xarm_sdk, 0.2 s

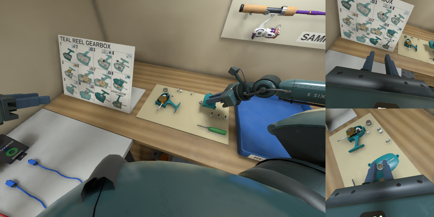R 407 -376 79, 61 33 -72, 48 -88 1, 18. L 448 208 242, 67 -48 -57, -58 -81 0, 30. Base. Head -20 49. Camera 102 -27 476, 62 -23 -75, -35 -94 0
right.set_servo_cartesian([407.0, -376.0, 79.0, 179.5, -43.7, 29.2])
right.set_gripper_position(139)
left.set_servo_cartesian([447.7, 207.9, 242.0, 180.0, -55.2, -35.7])
left.set_gripper_position(234)
base.move(0.0, 0.0, 0.0)
head.move(-20.3, 48.6)

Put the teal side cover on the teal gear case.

right.set_servo_cartesian([432.5, -323.4, 85.9, 179.9, -44.1, 26.4])
right.set_gripper_position(0)
left.set_servo_cartesian([448.1, 207.9, 241.7, 179.9, -55.1, -35.6])
base.move(0.0, -0.1, 0.0)
